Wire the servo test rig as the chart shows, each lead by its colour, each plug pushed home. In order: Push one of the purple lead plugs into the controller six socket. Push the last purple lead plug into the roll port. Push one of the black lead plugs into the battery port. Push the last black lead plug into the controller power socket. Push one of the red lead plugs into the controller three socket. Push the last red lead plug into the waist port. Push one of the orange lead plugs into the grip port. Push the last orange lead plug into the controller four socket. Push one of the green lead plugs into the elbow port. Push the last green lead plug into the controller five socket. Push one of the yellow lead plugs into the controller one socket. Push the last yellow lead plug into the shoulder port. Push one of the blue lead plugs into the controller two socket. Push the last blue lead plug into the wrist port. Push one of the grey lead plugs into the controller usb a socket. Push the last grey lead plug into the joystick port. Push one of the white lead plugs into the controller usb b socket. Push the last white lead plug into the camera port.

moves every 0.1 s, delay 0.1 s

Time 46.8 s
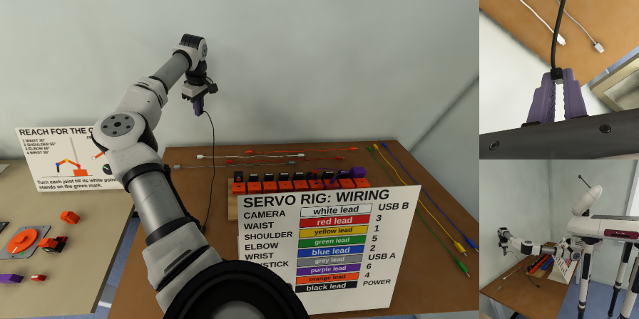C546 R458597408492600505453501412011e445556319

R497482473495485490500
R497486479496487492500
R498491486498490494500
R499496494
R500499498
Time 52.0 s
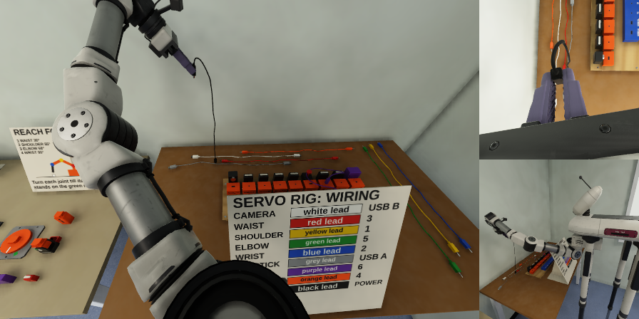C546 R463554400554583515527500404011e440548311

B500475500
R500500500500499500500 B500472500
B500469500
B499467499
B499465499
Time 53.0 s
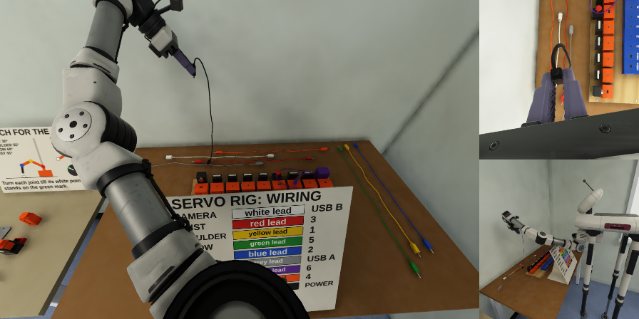C546 R463554400553583515527500404011e440548311

B499456500
R501499500 B499455500
B500455500
R500500500 B500455499
B499454499
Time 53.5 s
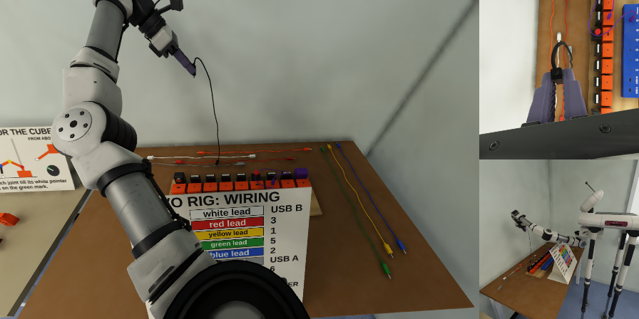C546 R463554400553583515527500404011e440548311

B499454500
B499454500
B500455500
B500456500
B500457500
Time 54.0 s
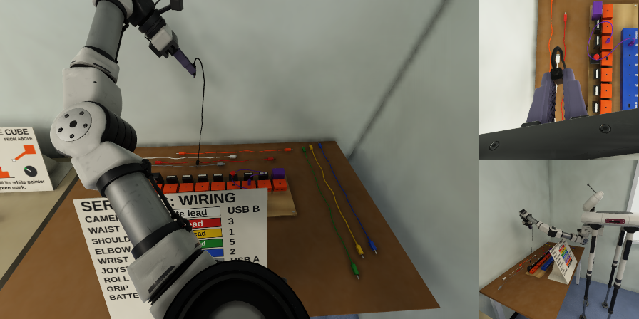C546 R463554400553583515527500404011e440548311

B499458500
B499459500
B499460499
B499462499
B500464500
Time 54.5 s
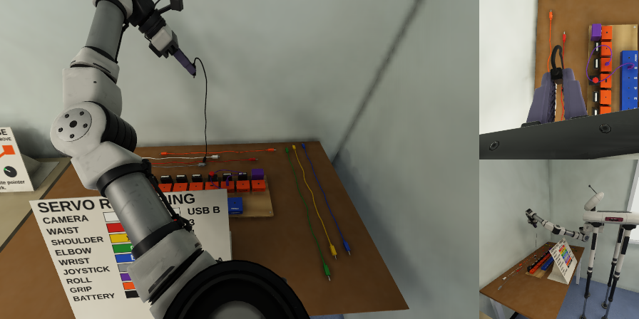C546 R463554400553583515527500404011e440548311

B500466500
B500469500
B499471500
B499473500
B500476500
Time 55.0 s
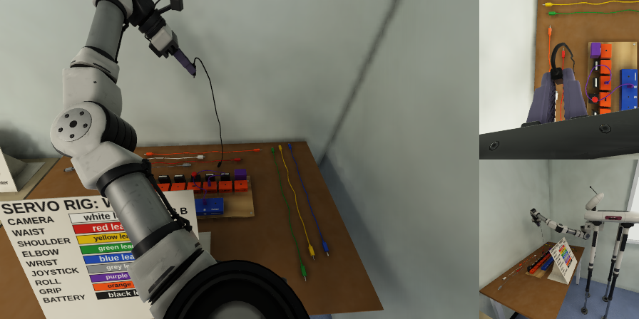C546 R463554400553583515527500404011e440548311

B500479500
B500481500
B500484500
B500487500
B500490500
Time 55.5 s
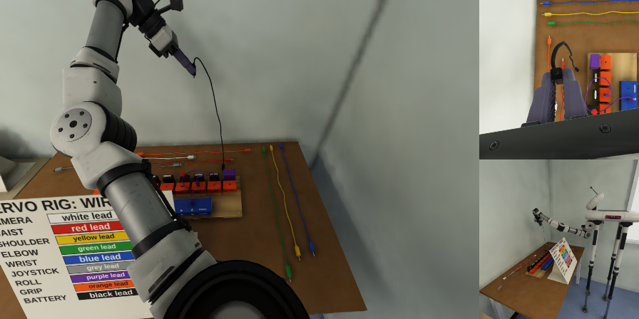C546 R463554400553583515527500404011e440548311

B500493500
hold
hold
hold
hold
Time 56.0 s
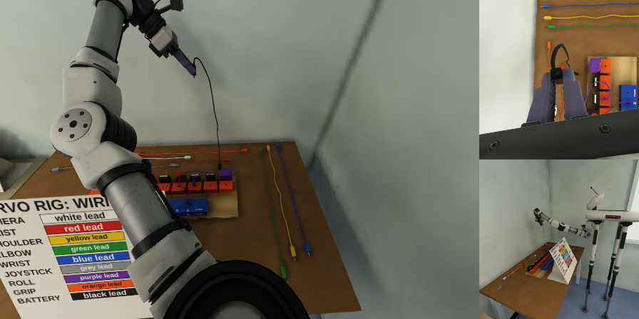C546 R463554400553583515527500404011e440548311

hold
hold
hold
hold
hold
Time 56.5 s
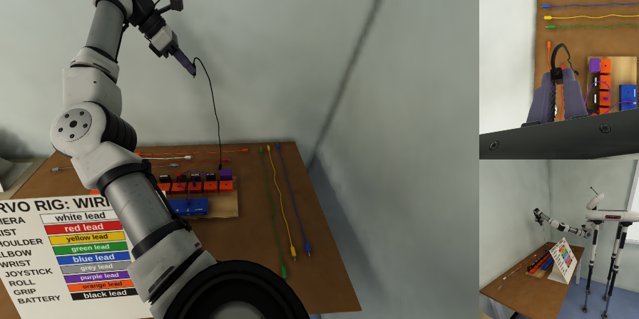C546 R463554400553583515527500404011e440548311

hold
hold
R507503501500498500500
R515507502501495500500
R522511502501489500500
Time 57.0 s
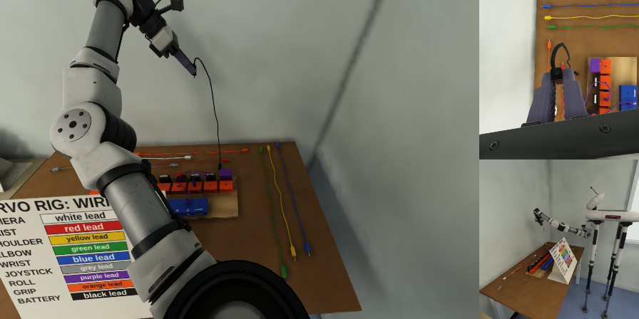C546 R464555400553583516529500404011e439548311

R526513502501484500500
R529513502502482500500
R530513503502482500500
R530514503502481500500
R530514503502481500500
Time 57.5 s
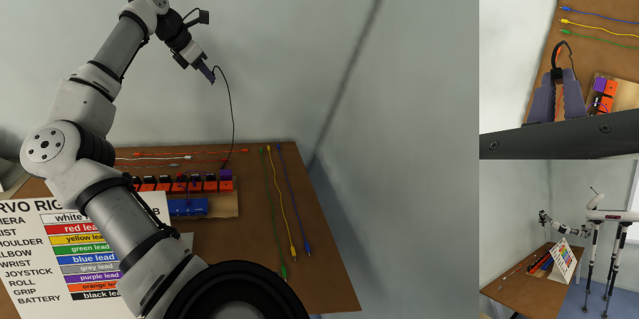C546 R478561401546583532554503416011e431552304

R529514502503481500500
R529513503503481500500
R530513503502481500500
R530514503501482500500
R529514502502482500500e511493510
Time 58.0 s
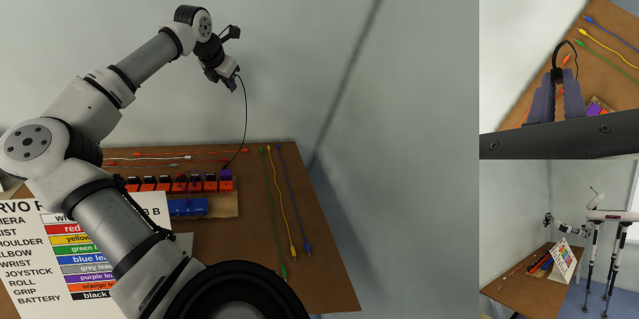C546 R494569403531581549580506440011e430547300

R529514502502481500500e511505516
R529515502502481500500e515505520
R528517501502481500500e518498518
R526519497502481500500e518502519
R523521494502481501500e518506520
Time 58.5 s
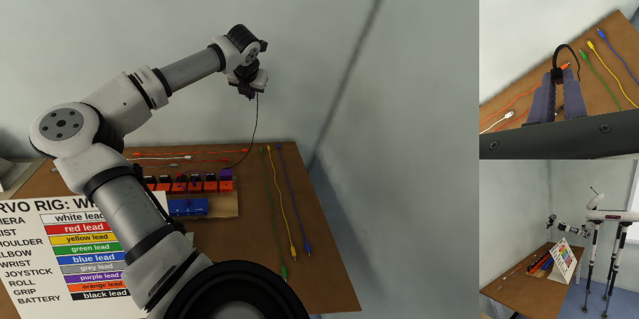C546 R510577404512580559595507471011e438546308

R516524490502481501500
R508526486502481500500
R499525483502481500500
R492524481502481500500
R487522480502481500500e502505503
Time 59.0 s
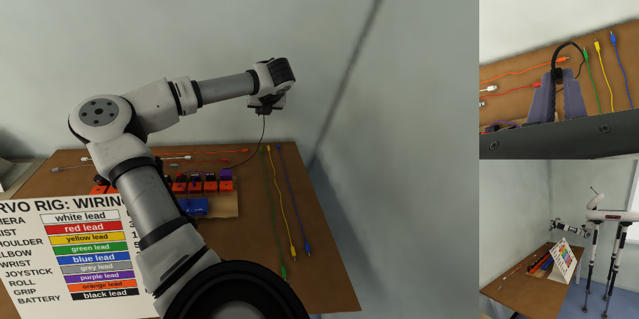C546 R516590398489577562599509506011e445546315

R483520480501481501500e498515505
R481519480501481501500e498516505
R481518480501481500500
R480517480502481500500e501499500
R480516480502481501500e502495500
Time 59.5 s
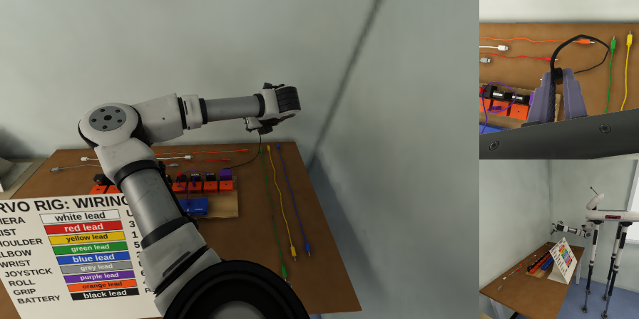C546 R508601387468575557591508540011e444551317

R480517481501481501500e502499501
R480519482501481500500
R481520482502481500500
R482521482502481501500e502501503
R483522483501481501500e507495504
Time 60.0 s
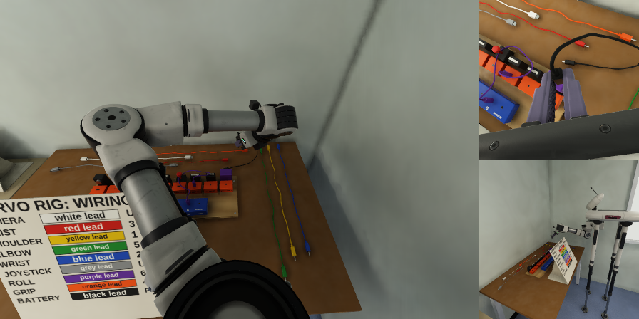C546 R497611377449573545571506570011e444552317

R484524485501481500500e507500505
R486526487502481500500e508500506
R488528488502481500500e509504508
R490528490502481500500e511508510
R492531492501481500500e513507511
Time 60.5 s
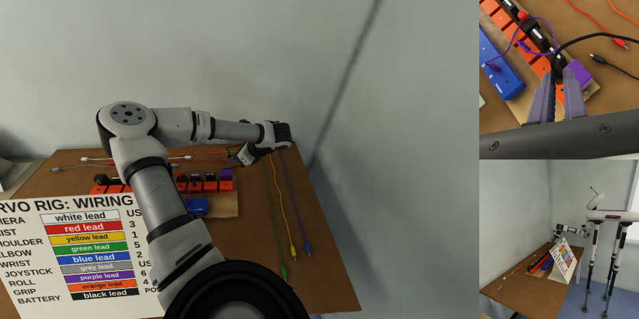C546 R489625369435572527542504591011e448552320

R494532494501482500500e514511512
R496532496502482500500e513515512
R498532498502481500500e516516513
R499531500502482500500e519511513
R500525500501488500500e516508510
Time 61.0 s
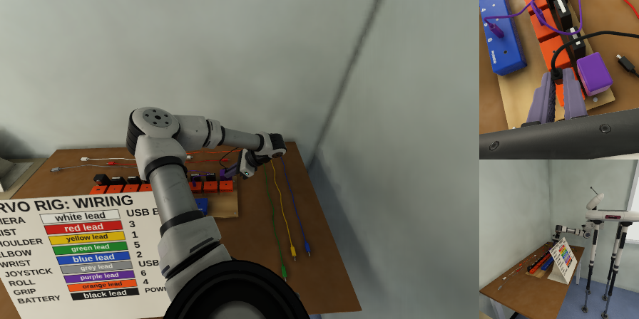C546 R486642366430571505508501600011e455559327

R500516500501493500500e507508505
R500508499
hold
hold
hold
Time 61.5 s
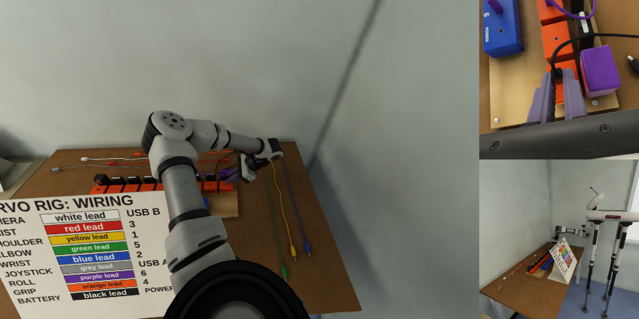C546 R486650366429571497495500600011e459562329

hold
R500500501
R499502501500500499500
R498504501500500497500
R498505501500500497500
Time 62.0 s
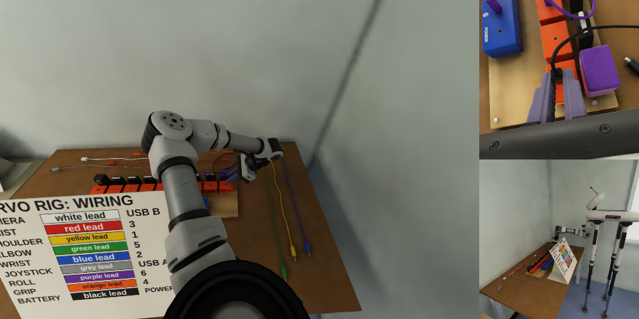C546 R485650366430571497495500600011e459563329

R499505501
R500506501
R500506500
R500506500
R501506500
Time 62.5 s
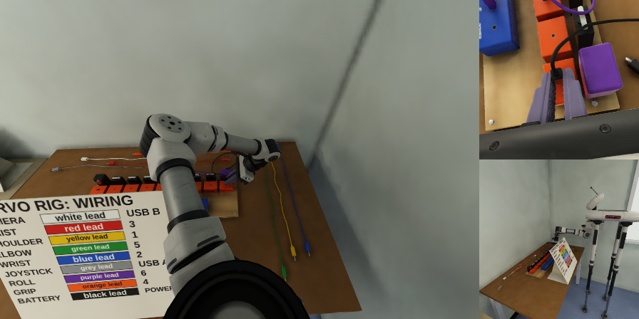C546 R485653367431573496495500600011e458564329

R501507500500500499500
R500509500
R500510500
R501510500
R501511500
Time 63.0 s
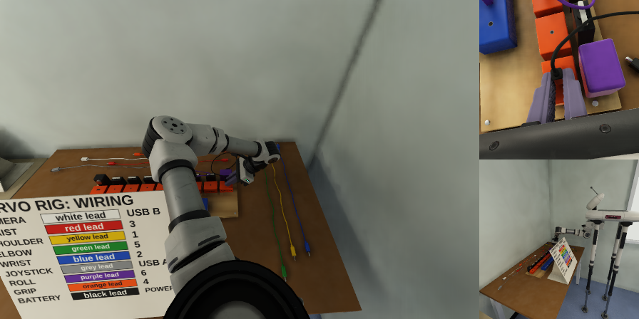C546 R485655367431572496495500600011e459566330

R500501501500500499500
hold
R500501500
hold
hold
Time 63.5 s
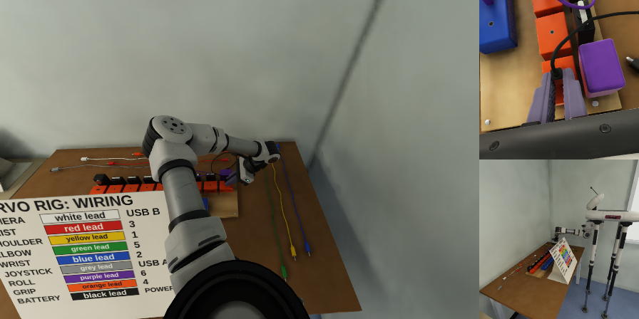C546 R485655367431572496495500600011e459565329

hold
R500501500500500499515
R500501500500500499511
hold
hold
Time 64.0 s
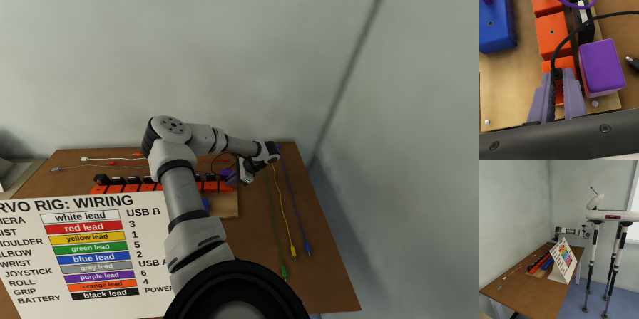C546 R485655367432573496495500600011e458565329

hold
hold
R502498500
R508491501
R514481501
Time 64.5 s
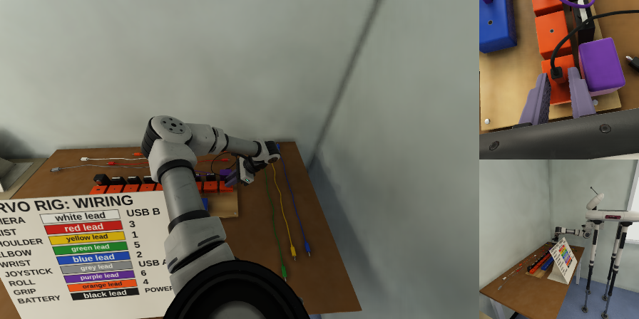C546 R485654367432573496495500600022e458565329

R517469501
R515462500
R509467500
R503478500
R500490500
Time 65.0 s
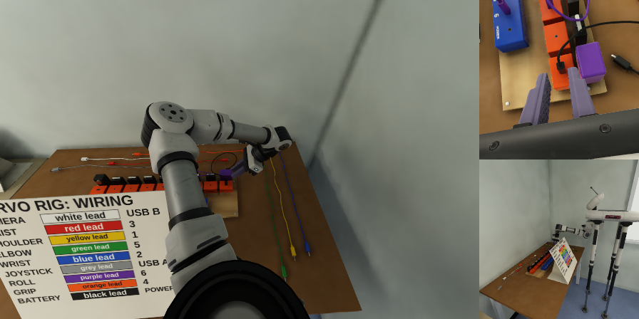C546 R492638367432573497495500600022e461557329

R500497500
hold
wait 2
R503499500498501499500
R509496500495502496500
R518493499492504493500
